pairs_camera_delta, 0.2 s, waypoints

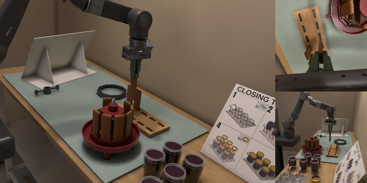R -12 -69 1060, -10 91 41, -84 15 -53, 9. Base. Camera 600, 10 -91 -40

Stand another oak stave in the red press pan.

position x=-44 y=+7 z=-29 rotation rx=-0.6 ry=+5.2 rz=+2.4 grip=-9 | base forward=+0 left=+0 turn_left=+0.0
